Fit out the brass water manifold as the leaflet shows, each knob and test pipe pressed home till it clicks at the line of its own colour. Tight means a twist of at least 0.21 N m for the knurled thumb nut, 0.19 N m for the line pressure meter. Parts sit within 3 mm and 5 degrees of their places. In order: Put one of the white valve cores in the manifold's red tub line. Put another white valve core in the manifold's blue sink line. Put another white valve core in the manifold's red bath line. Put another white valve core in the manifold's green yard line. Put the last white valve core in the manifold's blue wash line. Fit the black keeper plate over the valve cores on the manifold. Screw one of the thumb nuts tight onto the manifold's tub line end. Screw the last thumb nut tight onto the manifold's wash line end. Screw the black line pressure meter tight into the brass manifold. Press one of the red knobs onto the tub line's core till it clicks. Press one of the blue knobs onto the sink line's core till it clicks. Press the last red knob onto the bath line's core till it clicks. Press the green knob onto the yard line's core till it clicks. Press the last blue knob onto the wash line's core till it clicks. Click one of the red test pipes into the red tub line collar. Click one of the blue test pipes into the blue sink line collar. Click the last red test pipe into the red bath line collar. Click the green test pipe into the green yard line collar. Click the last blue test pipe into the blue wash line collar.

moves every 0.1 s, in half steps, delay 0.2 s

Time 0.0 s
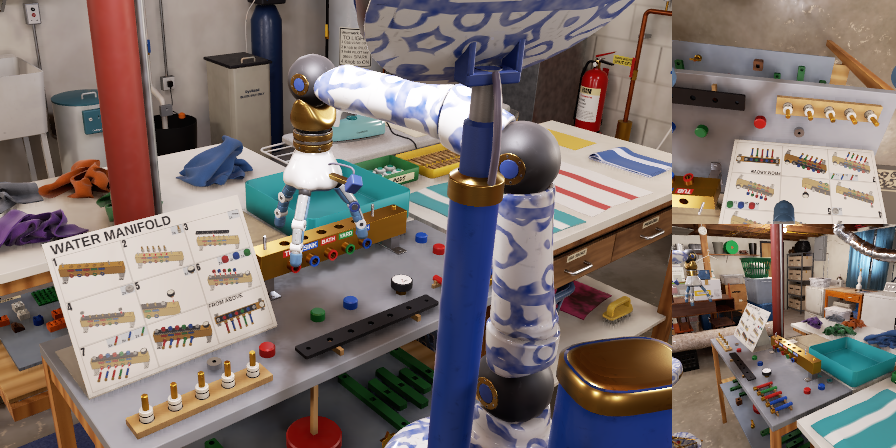C525 R492624506500600500403500477142t500418647i571541647m429541647e559575463

hold
R500494500
R500480500e500482500
R500464500e500464500
R500452500e500454500
R500448500e499456502
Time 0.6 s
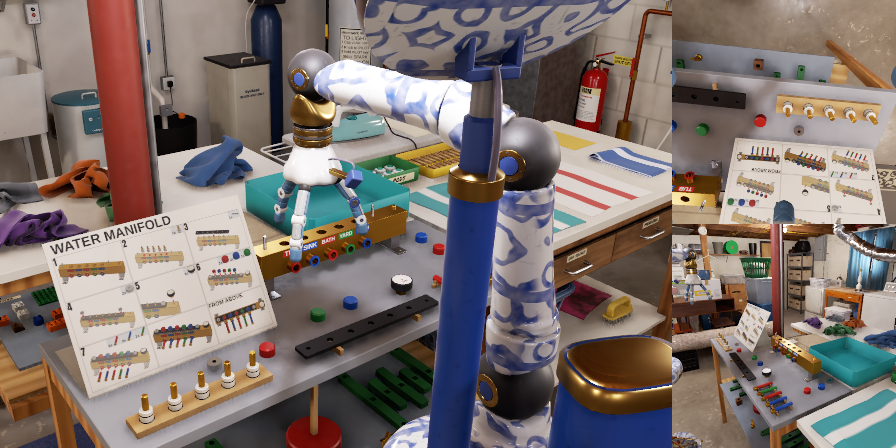C525 R492621506500600500403500477142t500418647i571541647m429541647e559574463

R500452500e499458502
R502464501e501458498
R500482500e501468498
hold
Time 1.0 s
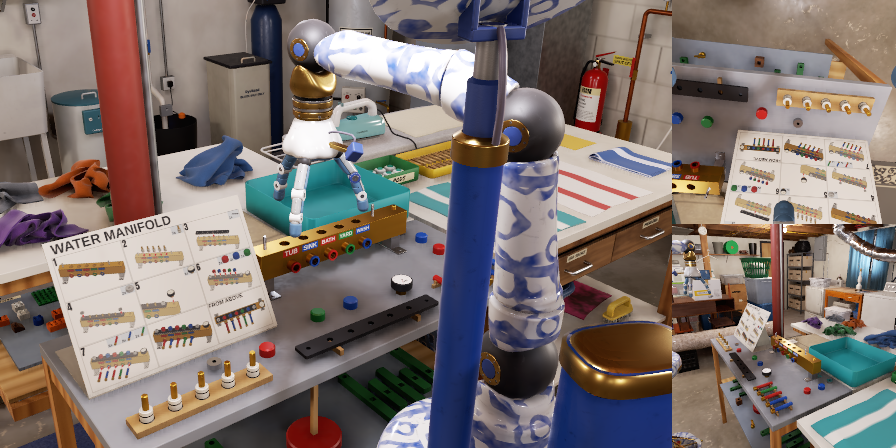C525 R492610506500600500403500477142t500418647i571541647m429541647e559565463

R500500500
hold
hold
hold
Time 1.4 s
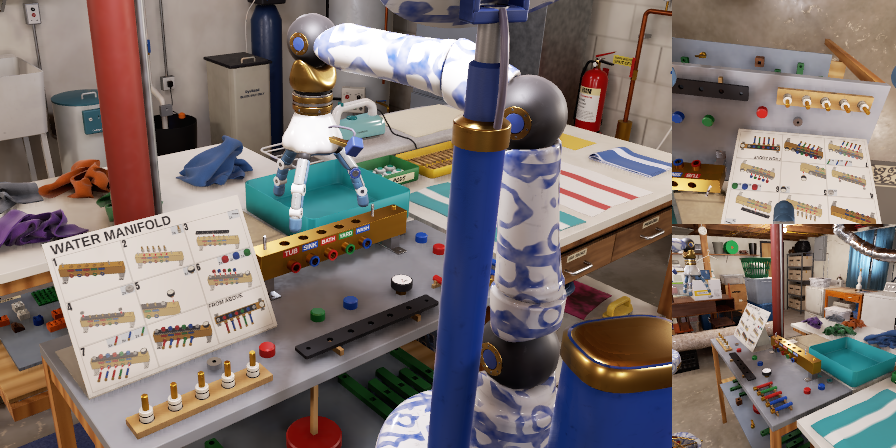C525 R492609506500600500403500477142t500418647i571541647m429541647e559561463

B503499500
B509498500
B516496500
B523493500
B530491500
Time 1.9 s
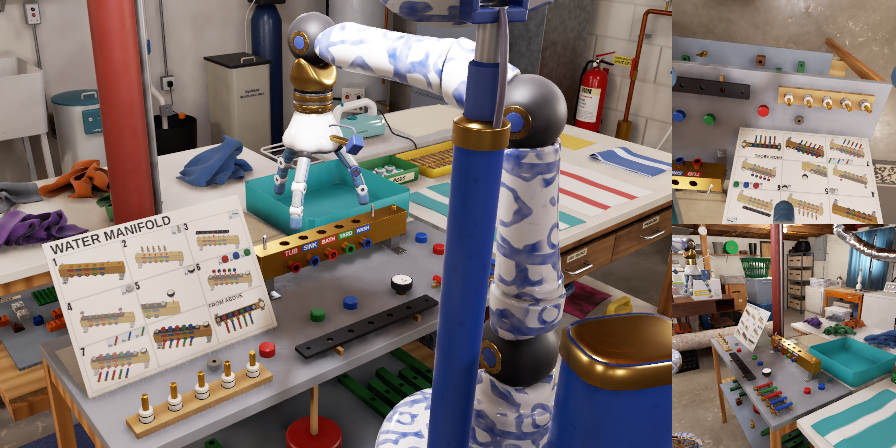C525 R492609509500600501403500477142t500418647i571541647m429541647e559561464

B536490500
B541489500
B544488500
B546487500
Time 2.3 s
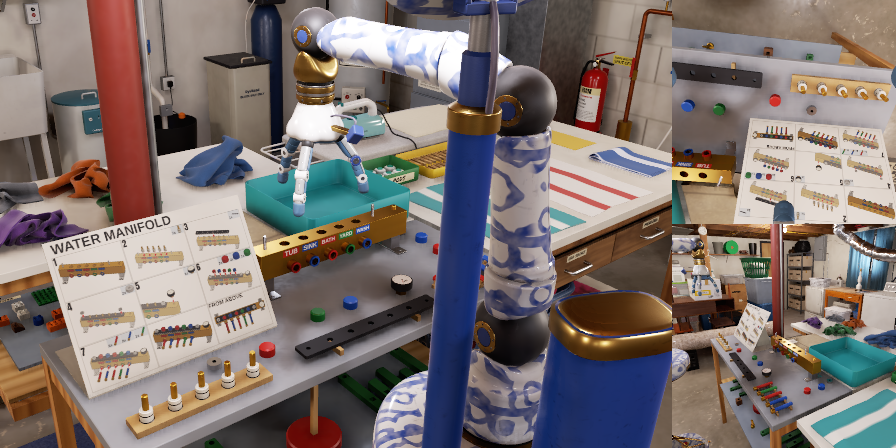C525 R492609523500600500403500477142t500418647i571541647m429541647e559561477

B548486500
B547486500
B545487500
B542488500
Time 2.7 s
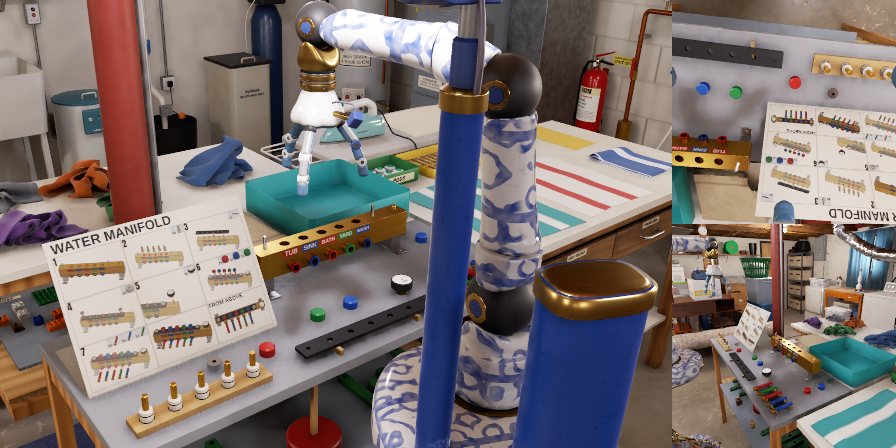C525 R493609543500600500403500477142t500418647i571541647m429541647e560561497

B539489500
B534491500
B528493500
B520494500
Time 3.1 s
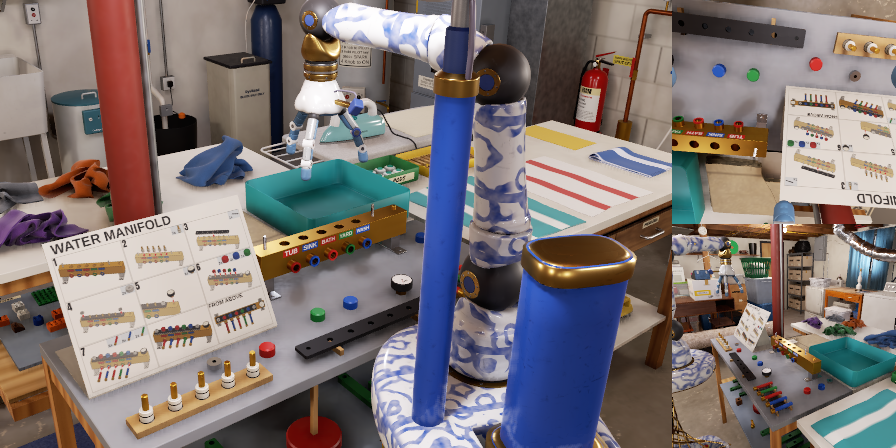C525 R493609559500600500403500477142t500418647i571541647m429541647e561561515

B513496500
hold
hold
hold
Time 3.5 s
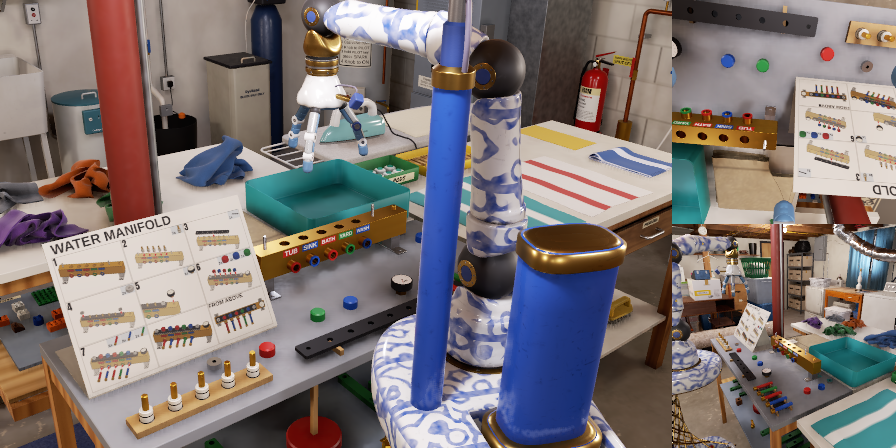C525 R494609569500600500403500477142t500418647i571541647m429541647e561561525

hold
hold
hold
hold
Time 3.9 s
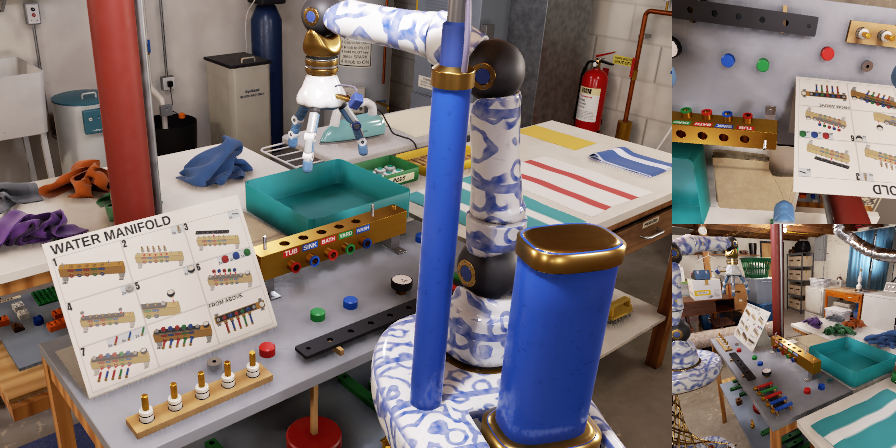C525 R494609569500600500403500477142t500418647i571541647m429541647e561561525

hold
R494516494t500503500i498499500m502499500
R488534485t500508500i493496500m507496500
R481550478t500512500i490494500m510494500
R477562473t500510500i491495500m509495500
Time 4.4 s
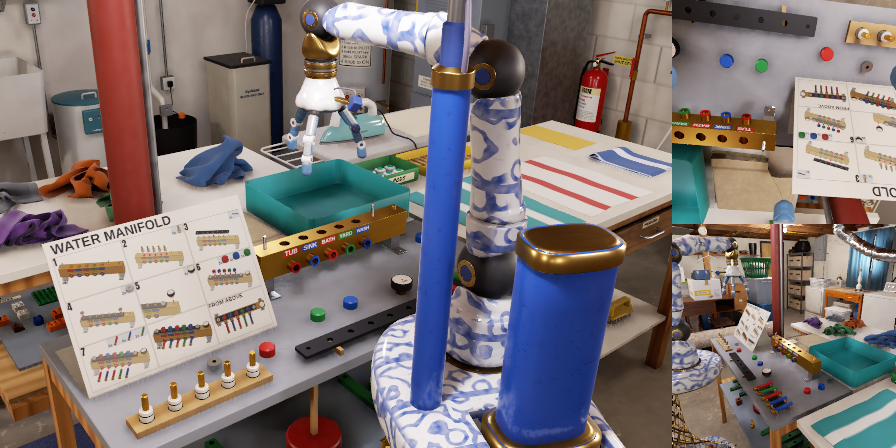C525 R493611568500600500403500477142t500420647i569540647m431540647e561561525

R469578466t500508500i491495500m509495500
R464590460t500506500i491495500m509495500
R460600458t500505500i491495500m509495500
R460604455t500506500i491495500m509495500
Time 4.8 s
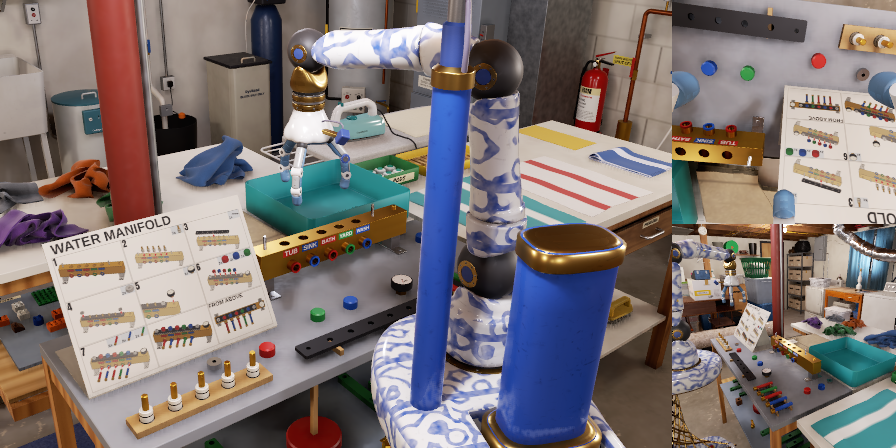C525 R487626562500600500403500477116t500433647i557533647m443533647e560561525

R458608454t500507500i491495500m509495500
R458608454t500508500i491494500m509494500
R458606454t500508500i490494500m510494500
R458606454t500508500i490494500m510494500
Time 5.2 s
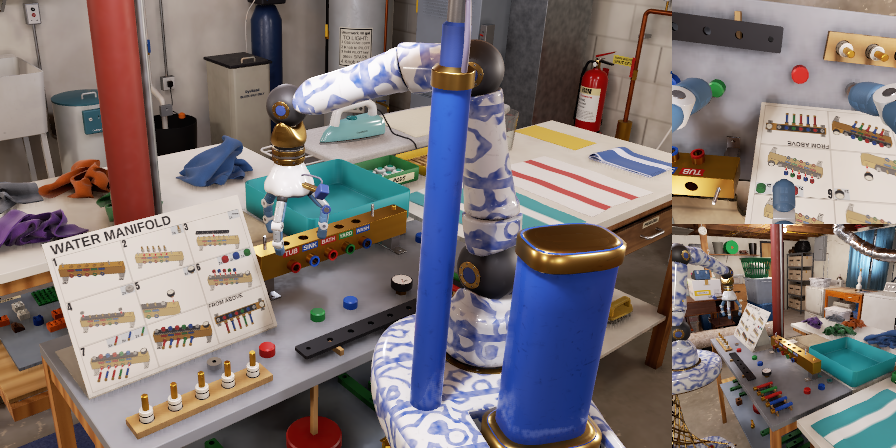C525 R478649552501600500403501477094t500441647i546527647m454527647e554562530

R462600456t500508500i490494500m510494500
R464592460499498502500t500508500i489494500m511494500
R468582465t500510500i489494500m511494500
R470574469t500512499i489494499m511494499
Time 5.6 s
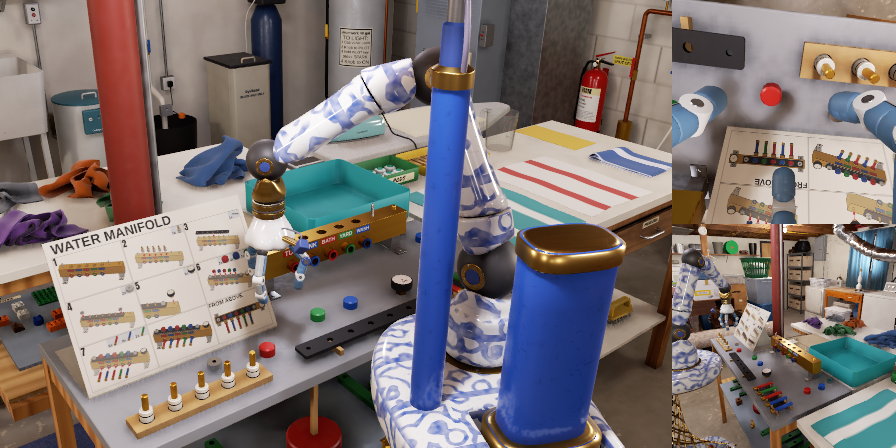C525 R470670543501600500403501476069t500452647i534520647m466520647e542567539

R477562473t500513499i495497499m505497499
R481552478t500513500i495497500m505497500
R487542487t500512500i496498500m504498500
R491532492t500503499i494497498m506497498
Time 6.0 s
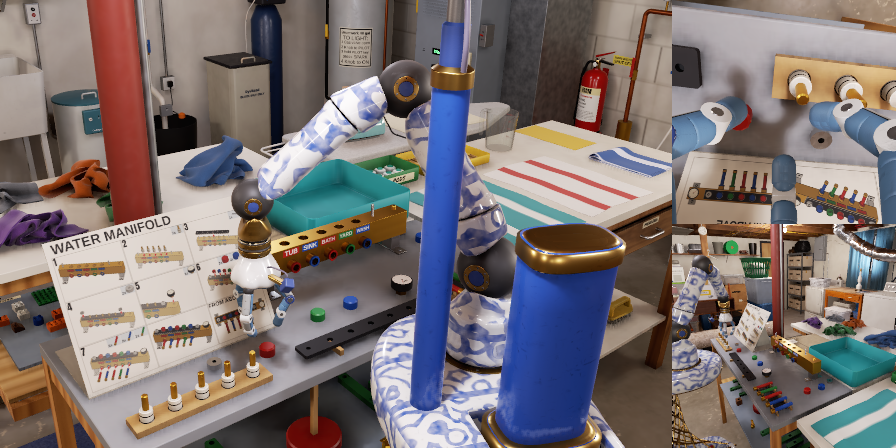C525 R464684537501600500403501476045t500464646i524514647m476514647e529573543

R498518496t500514494i479488489m521488489
Rt500502500i499499500m501499500
Rt500510497i491494496m509495496
Rt500495503i510505505m490506505
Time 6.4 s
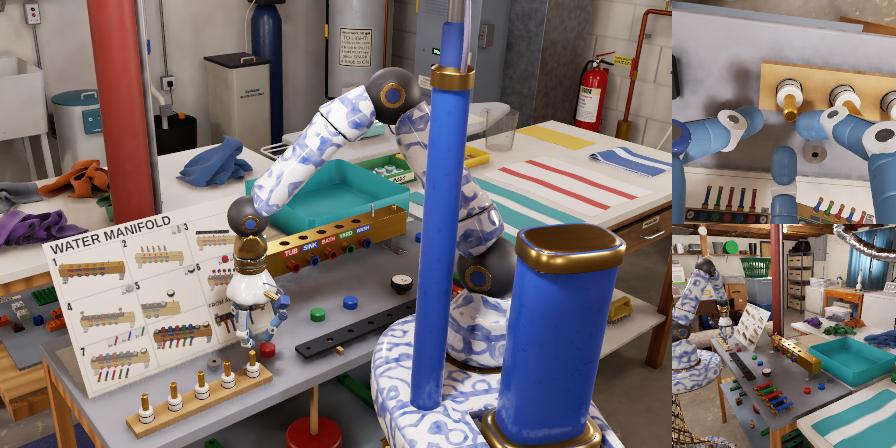C525 R462691535500600500403500476014t500479643i511506642m489506642e524576544

R499502502t500497502
R497512498i508505504
R496524495
R496530495
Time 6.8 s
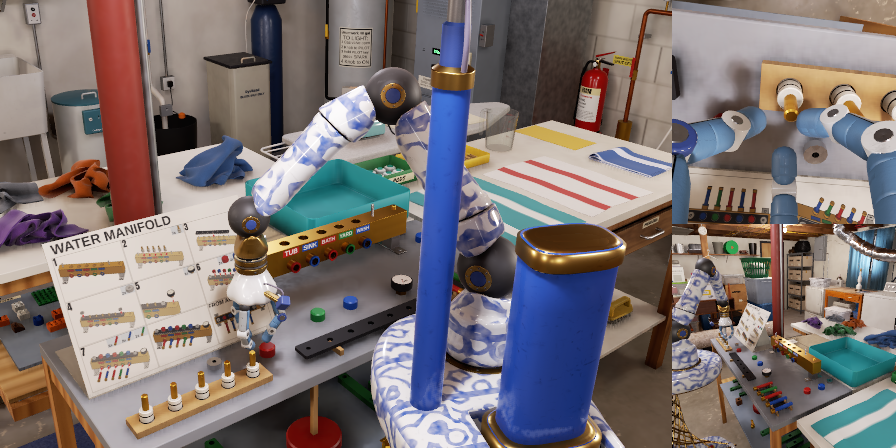C525 R462691535500600500403500476024t500478646i516509645m484510645e524576544

R498532496
R498528499
R500522500
R500512500
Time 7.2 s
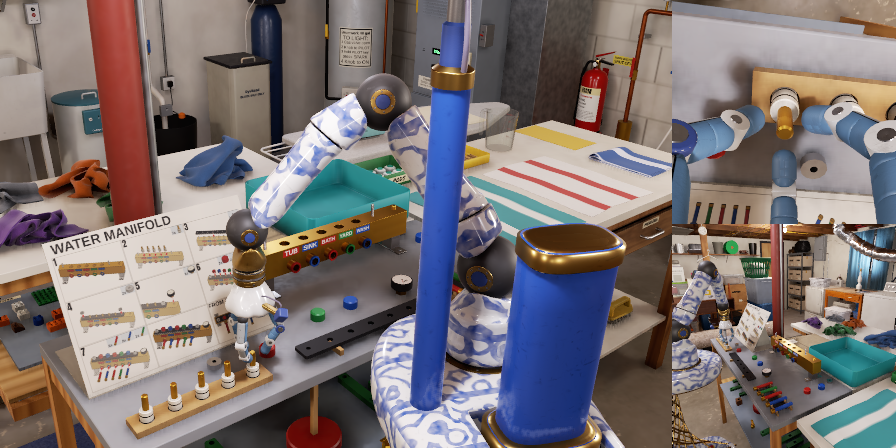C525 R461698534500600500403500476030t500477646i519511647m480512646e520579544

hold
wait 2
Rt500505500i495497500m504498500
hold
Rt500505500i495497500m504498500
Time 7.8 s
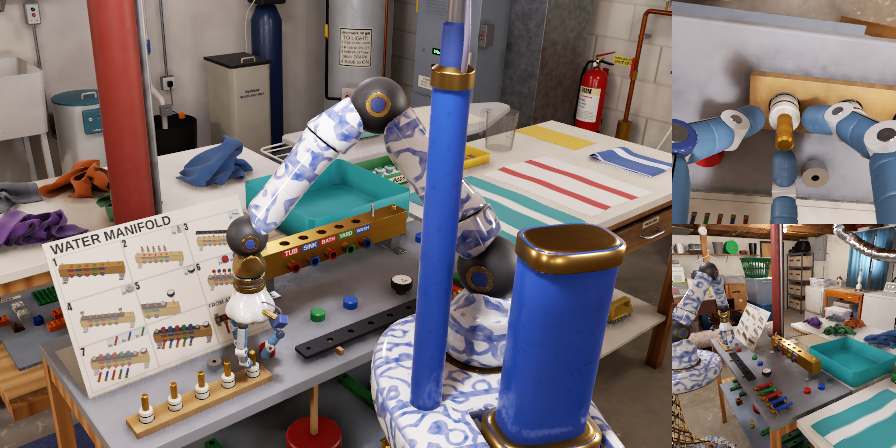C525 R461700534500600500403500476030t500477646i519511647m480512646e518581545

Rt500505500i495497500m504497500
Rt500505500i495497500m504497500
Rt500505500i495497500m504497500
Rt500505500i495497499m504498500
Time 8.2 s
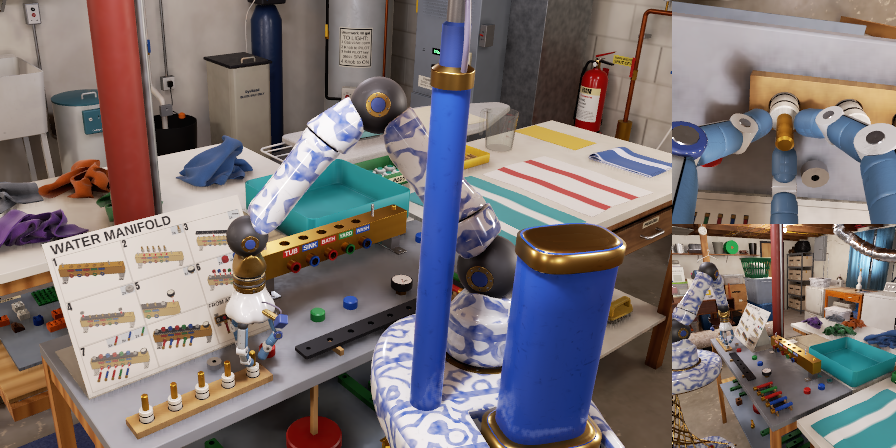C525 R461700534500600500403500476018t500483646i514508647m484509646e518581545

Rt500505500i495497499m504498500
Rt500501499i498499498m502499499
Rt500505497i492495495m507495496
Rt500510494i486492491m513492491
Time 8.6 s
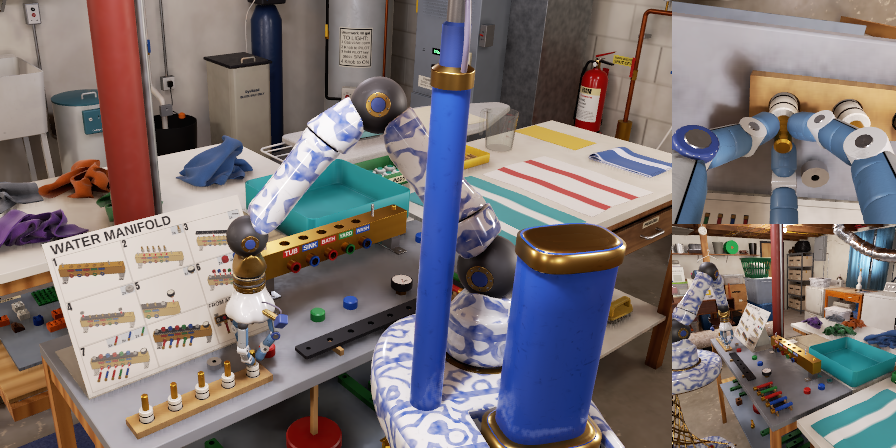C525 R461700534500600500403500476009t500488647i510506647m488507647e518581545

Rt500513493i483490489m516491489
R500490500i484491490m516491490
R500474500t500508496i489494494m510494495
R502462511
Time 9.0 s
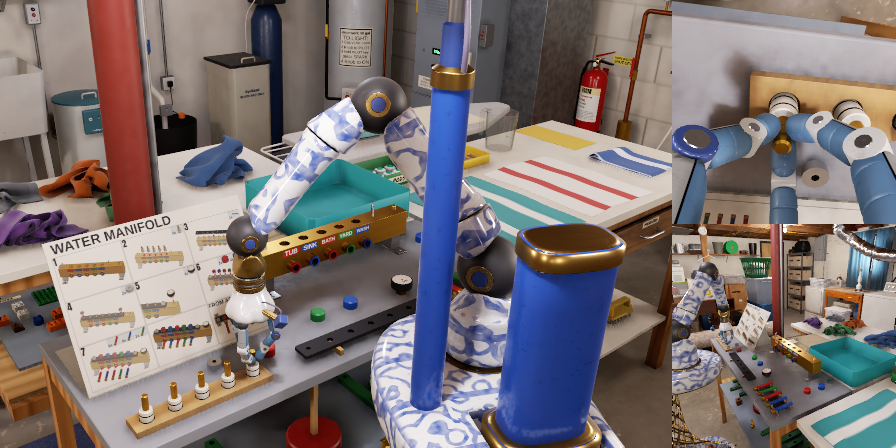C525 R461700534500600500403500476006t500489646i509505646m489506646e518581545

R508460531
R514462559500502500500m511494494
R520464584500504500500
R524462603
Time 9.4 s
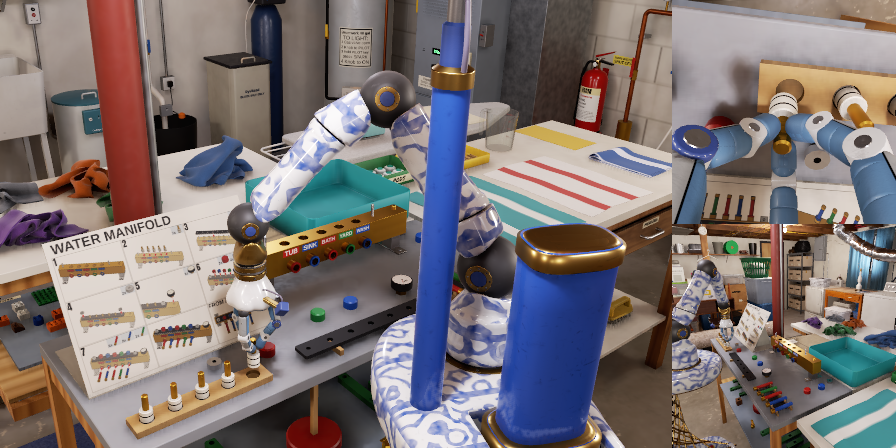C525 R462695536500600500403500476007t500489646i509505646m489506646e523577545

R525458613501504498500
R524454618501504498500
R521452618500506500500t500509495i488493492m512493492
R519450619t500511494i486492491m514492491
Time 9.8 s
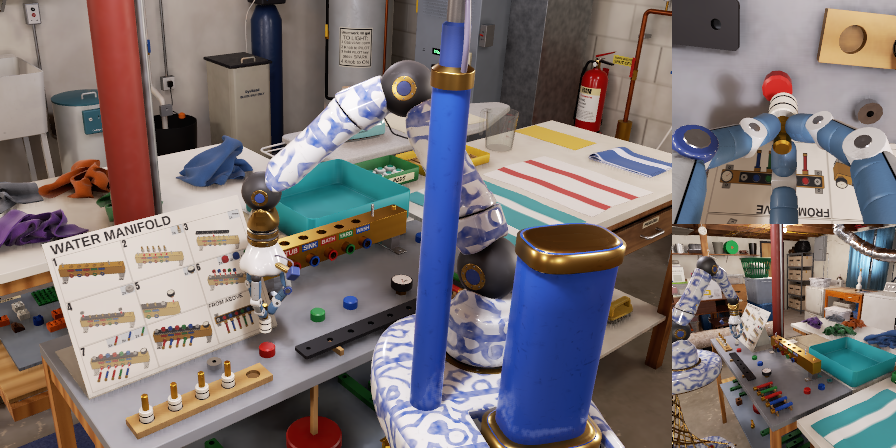C525 R467686557500600500402500478007t500489646i509505646m489506646e532574550

R516450620501504498500t500512494i484491490m515491491
R513454620501506498500
R510460621
R506468620502504501500i485491491
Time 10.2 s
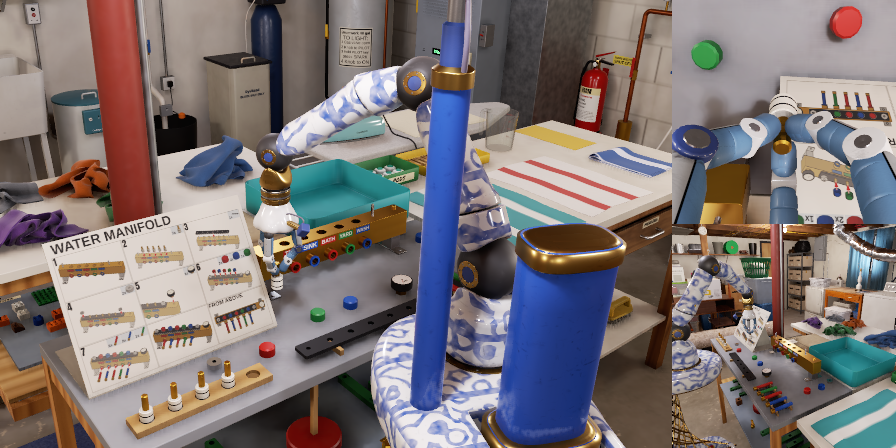C525 R471675583500600500402500481006t500489646i508505646m489506646e538574557

R502480615502504501500
R498490606503504499500
R498500596503504499500
R497506582
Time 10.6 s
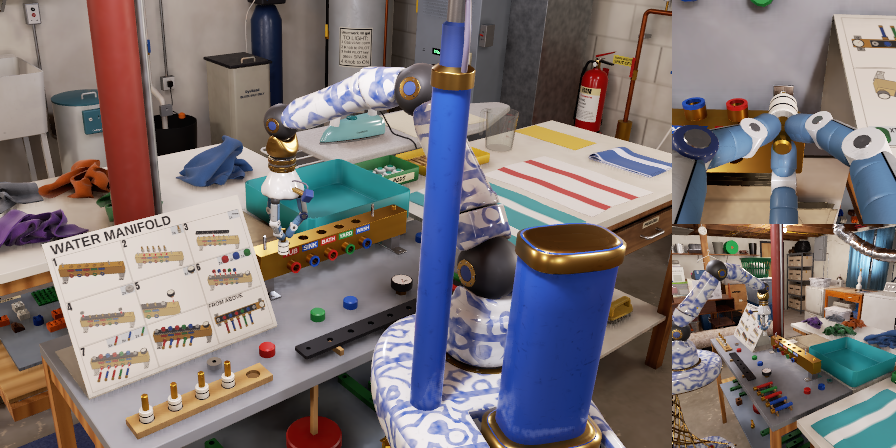C525 R473668607500600499401500485006t500489646i508505646m489506646e538580566

R496508569502502501500
R497512553
R496516536
R498514518
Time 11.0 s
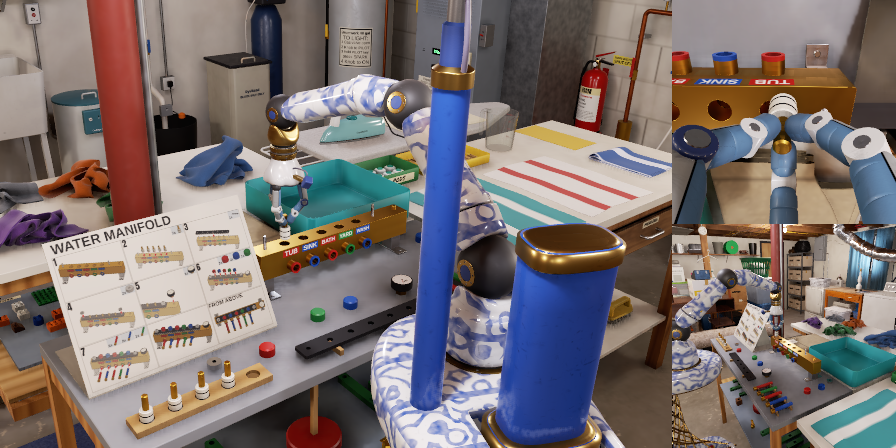C525 R473668624500600500401500486006t500489646i508505646m489506646e534589576

R500508507
hold
hold
hold
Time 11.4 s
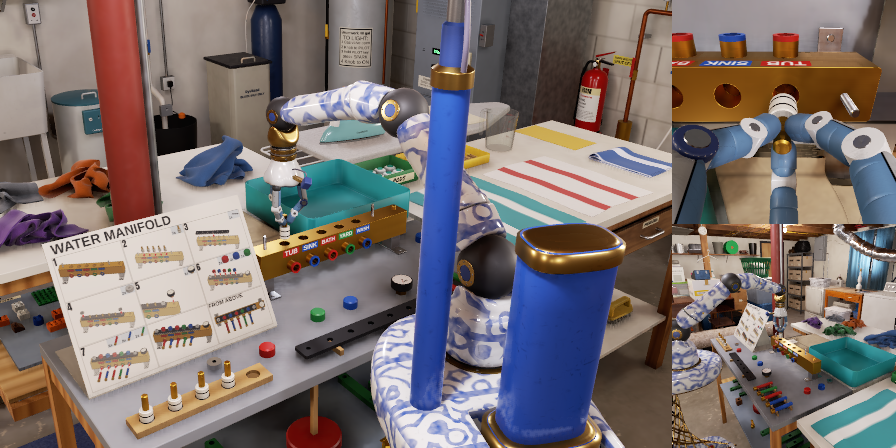C525 R472671631500600500401500487006t500489646i508505646m489506646e533593578

R499500497
R498504496
R497508493
R499510494
R500508496
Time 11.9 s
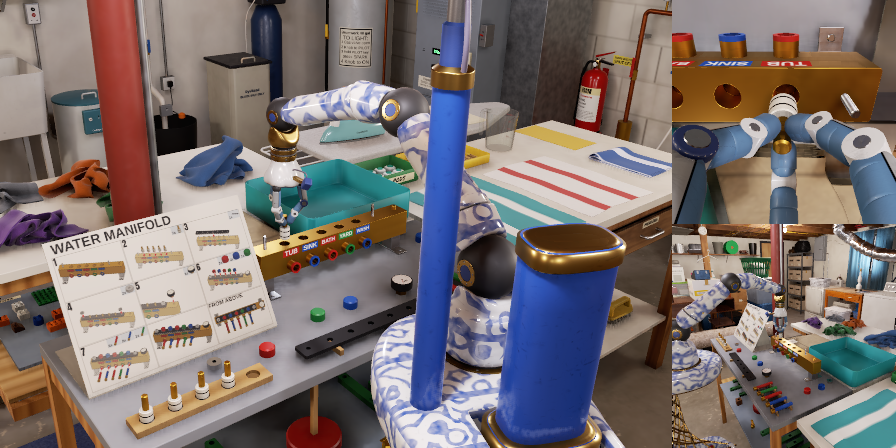C525 R472672630500600501401500487006t500489646i508505646m489506646e533593578

R501506498
R500508500
R500510500
R500510500
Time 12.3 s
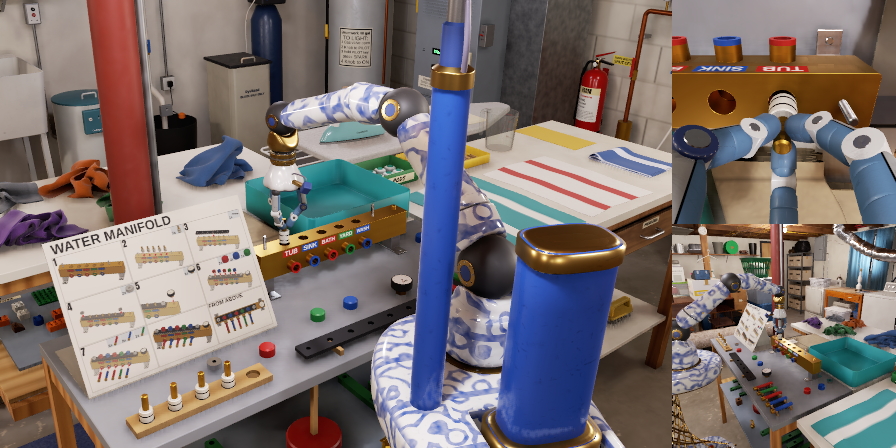C525 R472674629500600501401500487006t500489646i508505646m489506646e533593578

R500510500
R500512500
R500512500
R500512500
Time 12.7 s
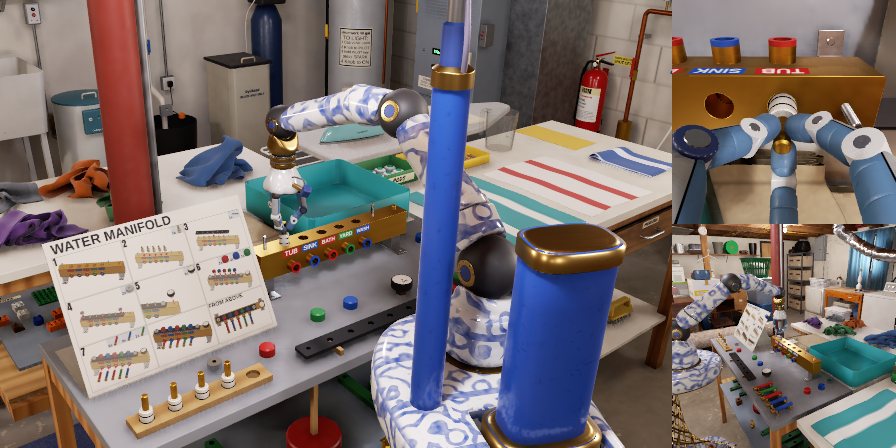C525 R472676630500600501401500487006t500489646i508505646m489506646e533594579

R500510500
R500510500m514490491
R501512498
R501512498t500510495i488493493m512492493
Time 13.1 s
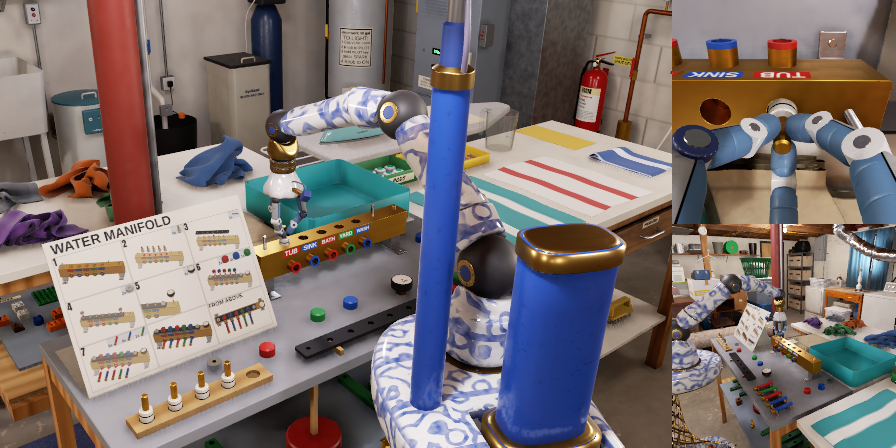C525 R472678630500600500401500487006t500489646i508505646m489506646e532595579

R502510501t500509495i490494494m510493494
R502508501
R500508500
R500506500
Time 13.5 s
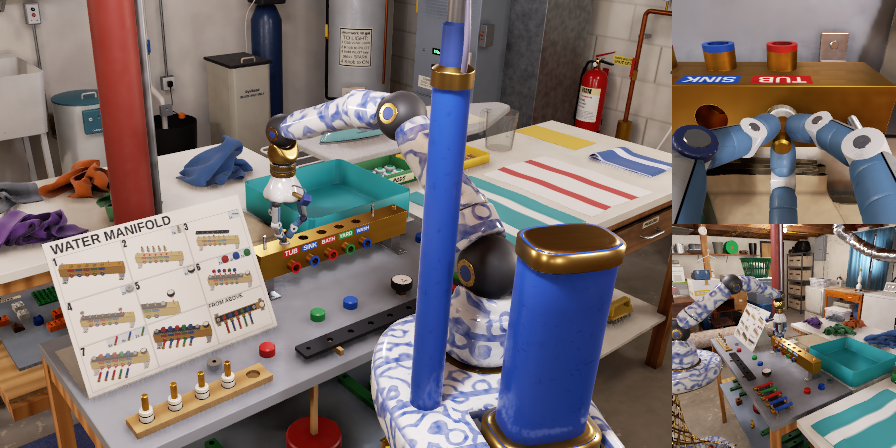C525 R472681630500600500401500487006t500488646i508505646m489506646e532595580

hold
hold
Rt500505498i494497497m506496497
Rt500501500i499500500m501500500
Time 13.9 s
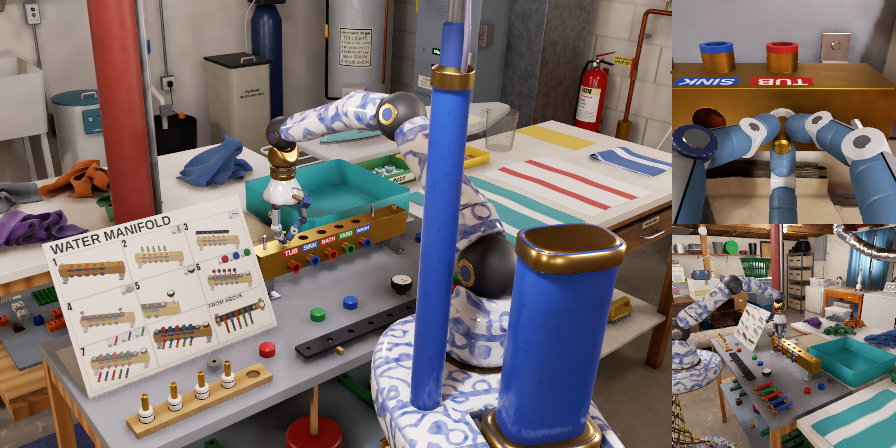C525 R472682630500600501401500487006t500488646i508505646m489506646e532596580

Rt500499500i501500500m499500500
Rt500498500i501501500m499501500
Rt500498499i502501499m498501499
Rt500497500m498501500
Rt500492500i509505500m493504500
Ri509505500
hold
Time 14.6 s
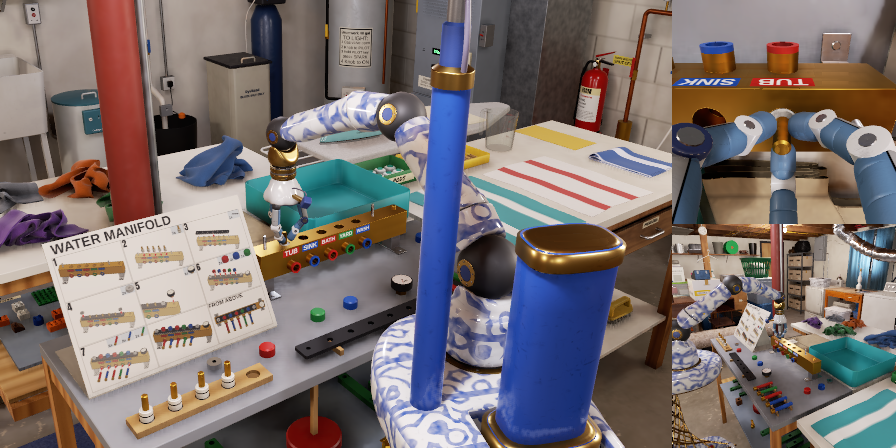C525 R472682630500600500401500487012t500485646i511506646m486507646e532596580

Rt500498500
R500492500
R500476500t500499500
R501464491
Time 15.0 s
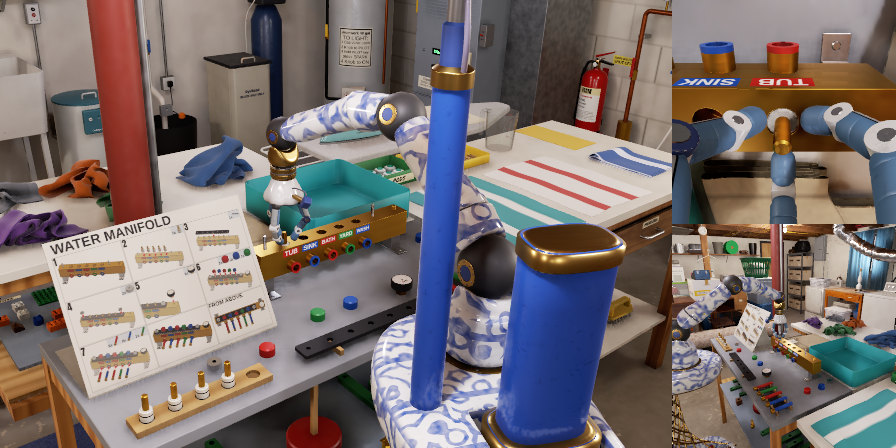C525 R472682630500600500401500487028t500478646i519511646m480511646e532596580

R501458472
R502458449
R501460420
R501466398
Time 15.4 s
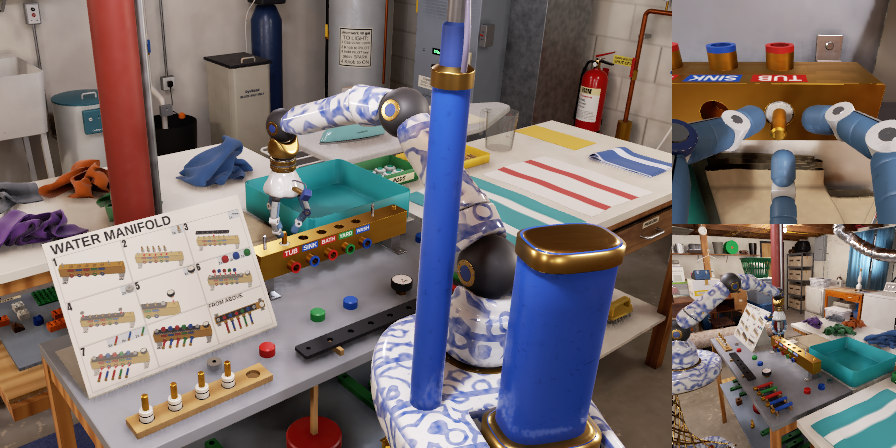C525 R472676627500600501401500487029t500477646i520511646m480511646e533592577

R499472383
R498480377
R494490372498498499500
R489506374
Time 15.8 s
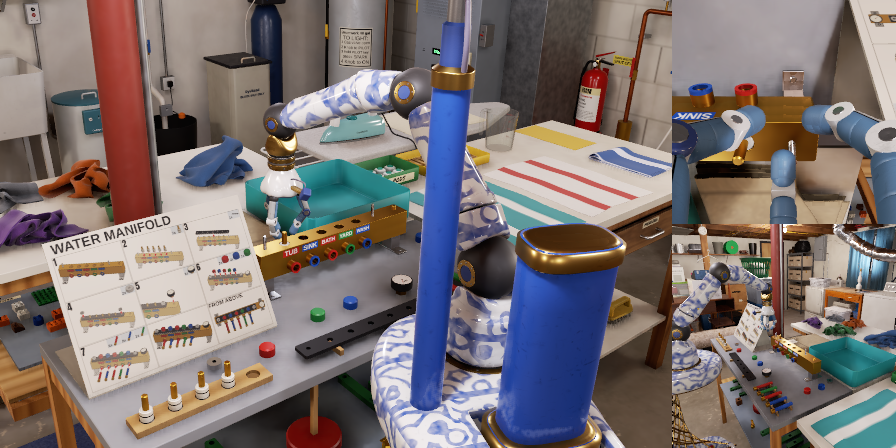C525 R472669608499600501401500487029t500477646i520511646m480511646e537580566

R481524378
R473538383
R468546387
R467546388
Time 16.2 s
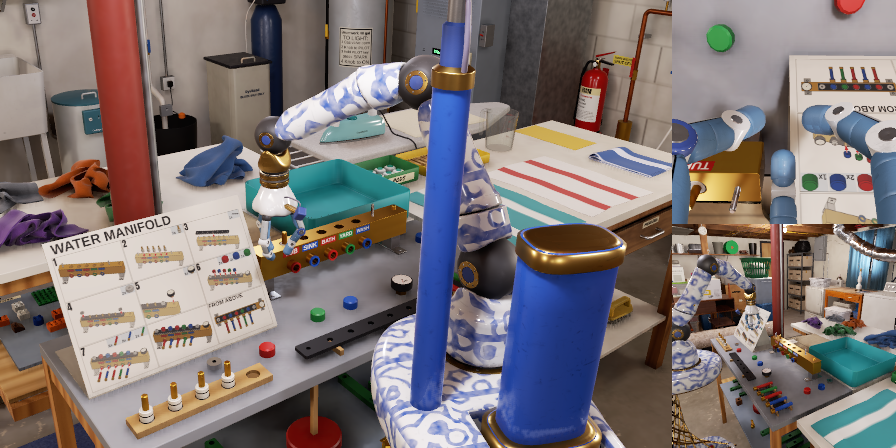C525 R469670581500600501401500486029t500477646i520511646m480511646e538573554

R465544387498498499500
R464540389
R464534396
R470528407
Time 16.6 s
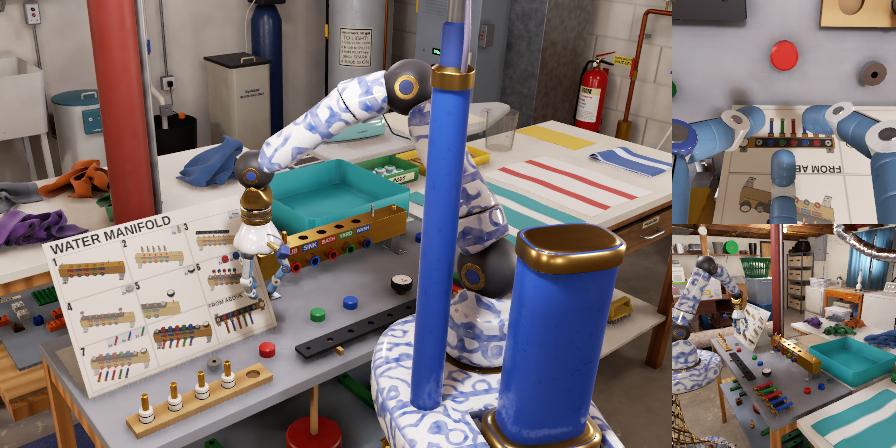C525 R462679558500600501401500486029t500477646i520511646m480511646e531574549

R473524416
R477520425
R479516437
R483516453
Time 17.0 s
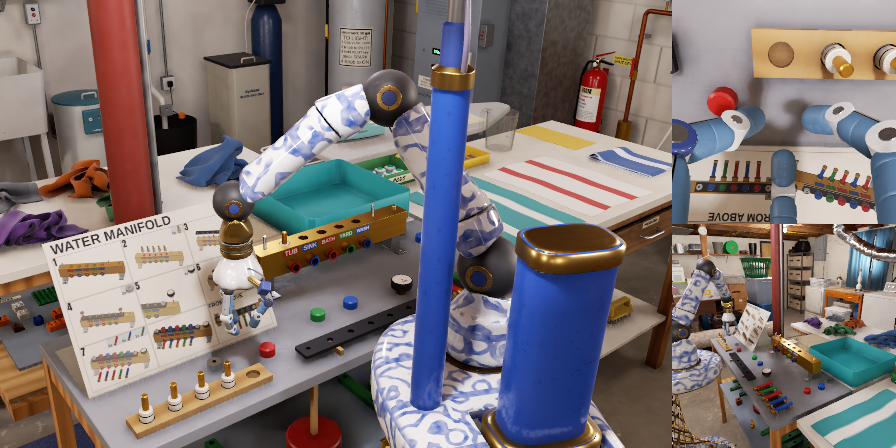C525 R455686537501600501401501485029t500477646i520511646m480511646e522578543

R491518470
R495516485
R499508494
hold
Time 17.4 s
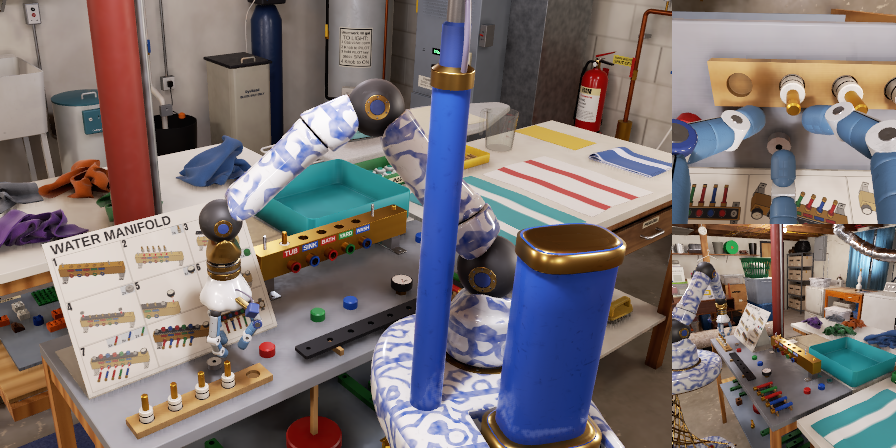C525 R451690527501600501401501485029t500477646i520511646m480511646e516581540

hold
hold
hold
R498514499
R497528498497500501500
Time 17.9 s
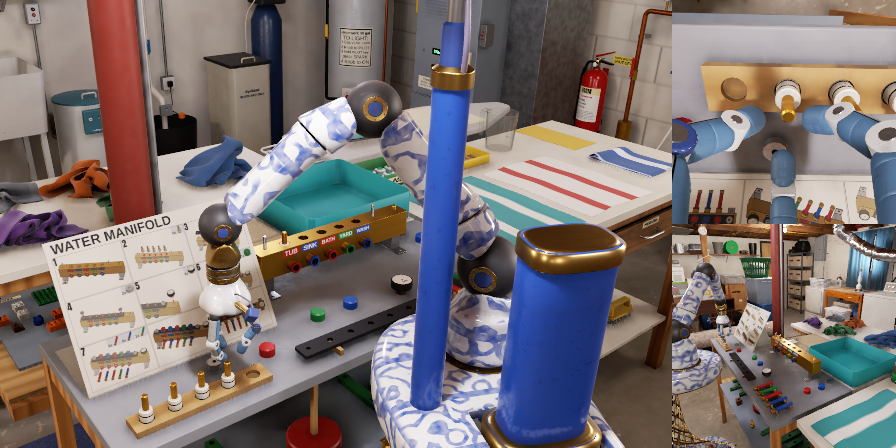C525 R451691526500600500401500485029t500477646i520511646m480511646e516581539

R496534500
R497534501
R500530500
R499524497
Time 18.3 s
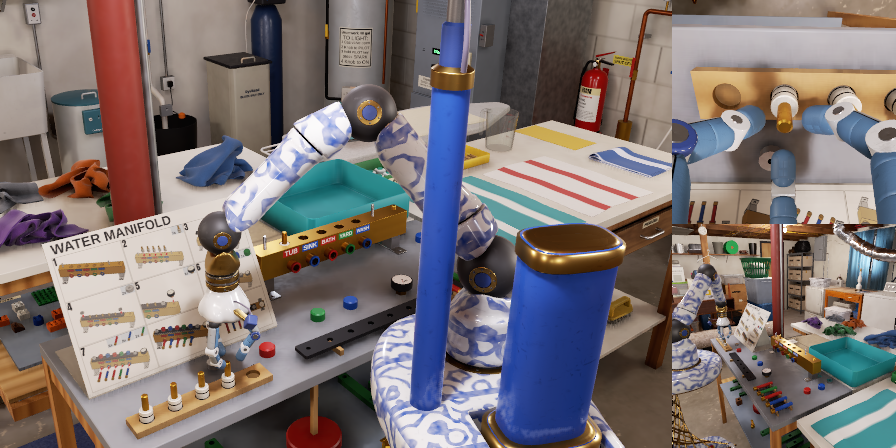C525 R451696526500600499401500485029t500477646i520511646m480511646e513583540

R501512498
hold
hold
R500500500
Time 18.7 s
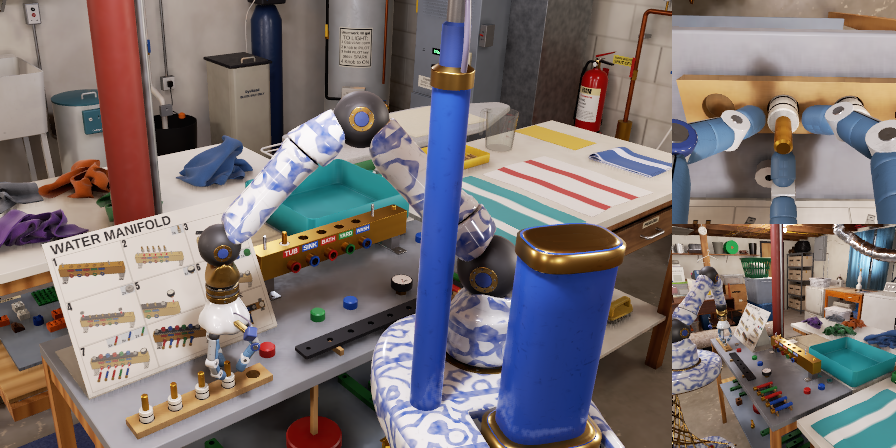C525 R450701525500600499401500485029t500477646i520511646m480511646e511586540

Rt500502500i498499500m502500500
Rt500504500i496498500m504498500
hold
Rt500504500i496498500m504498500
Rt500504500i496498500m504498500
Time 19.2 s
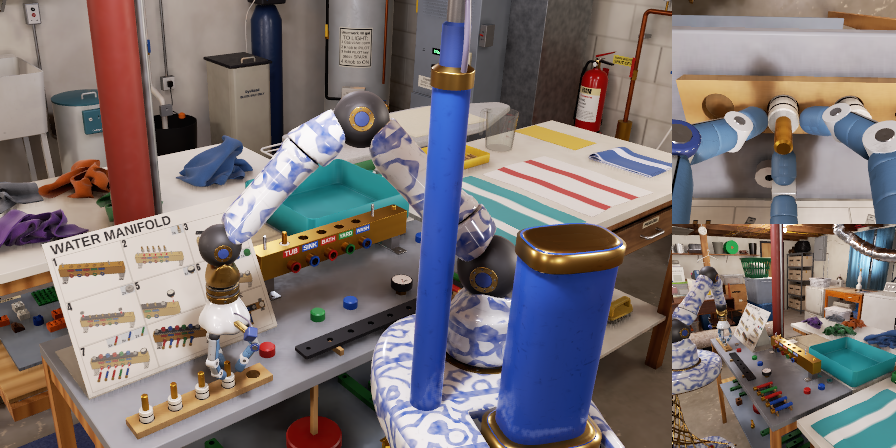C525 R450701525500600499401500485024t500480646i517510646m482510646e511586540

Rt500504500i496498500m504498500
Rt500504500i496498500m504498500
Rt500504500i496498500m504498500
Rt500504500i496498500m504498500
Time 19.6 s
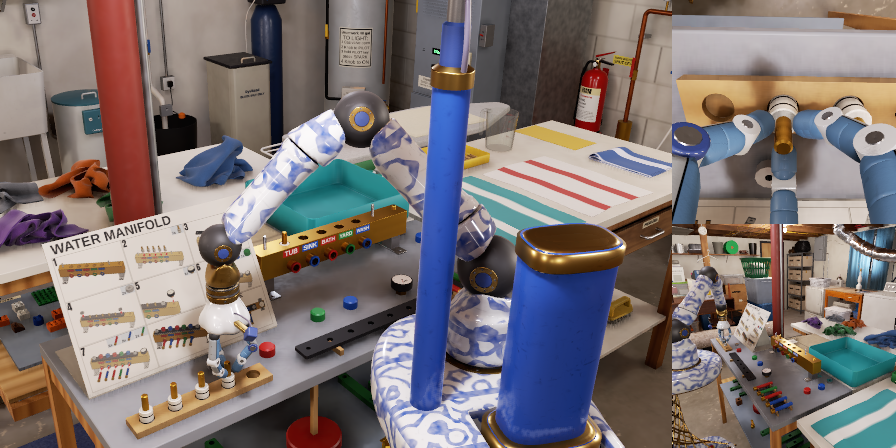C525 R450701525500600499401500485014t500485646i513508646m487508646e511586540

Rt500504500i496498500m504497500
Rt500502499i497498498m503498498
Rt500506496i491495494m509495494
Rt500511493i486492490m515491490
Rt500512493i485491490m516491490
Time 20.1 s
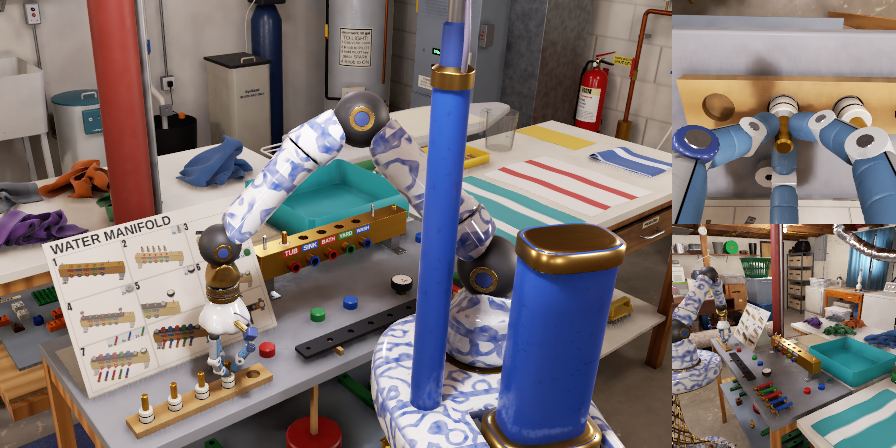C525 R450701525500600499401500485009t500488647i510506647m489507647e511586540

R500496500
R500482500i486492491
R501466506
R508460524
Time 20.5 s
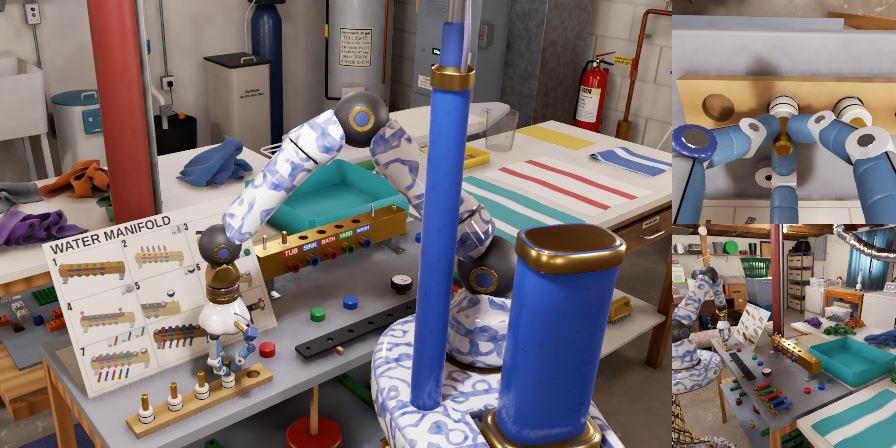C525 R450701525500600499401500485006t500489645i509505645m490506646e511586540

R516464549
R526466578
R532464602
R536462614
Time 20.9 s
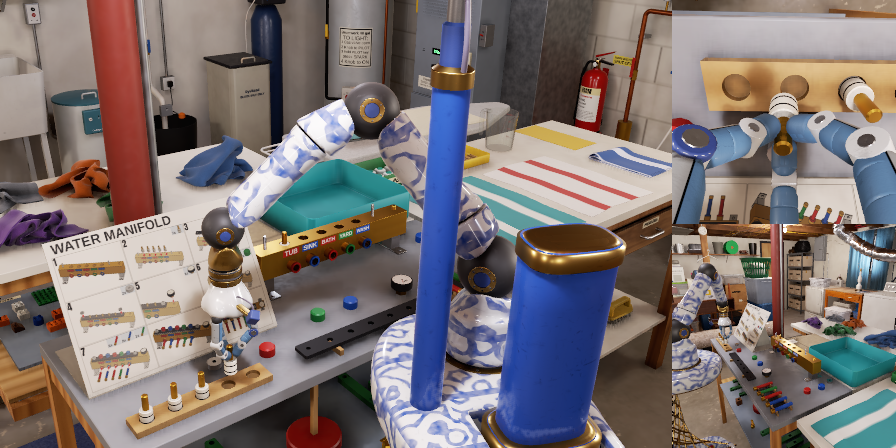C525 R452694530500600499401500485006t500489645i509505645m490506646e516582542

R539460620
R539456620
R537452619503502499500
R537448619
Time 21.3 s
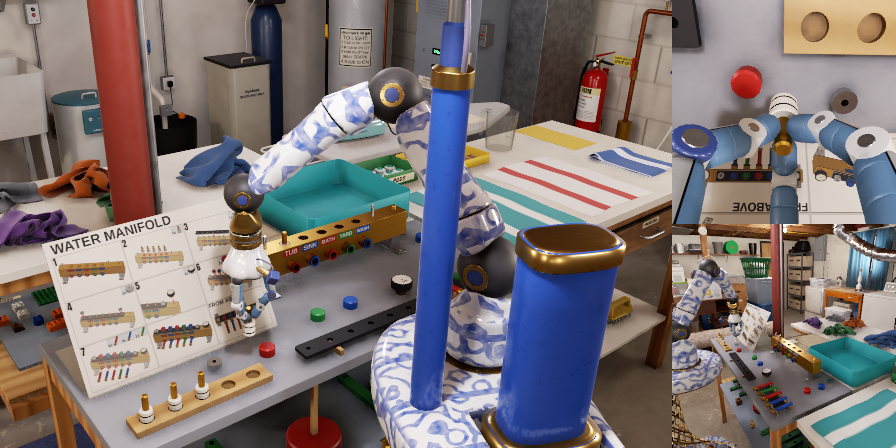C525 R458687550500600499401499485006t500489645i509505645m490506646e527577550

R536446618
R537450619e534502536
R536458621
R533470626
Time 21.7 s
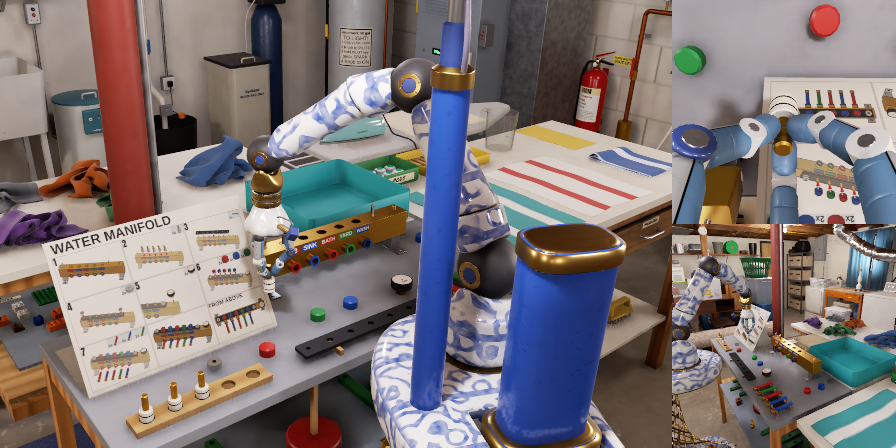C525 R468675579499600500401499486006t500489645i509505645m490506646e536574555

R529482628
R527494624
R527502617
R523506605
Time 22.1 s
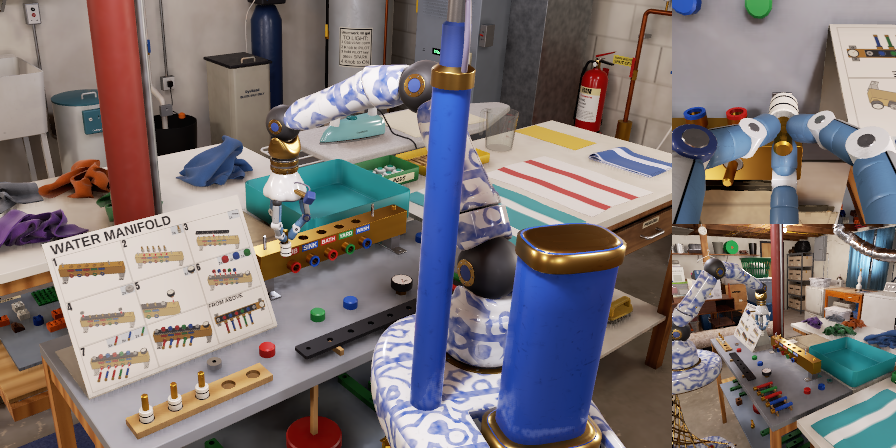C525 R474668602500600500401500486006t500489645i509505645m490506646e540578565

R520508591
R516508579
R514508566
R510512544t500511495i487492492m515490490
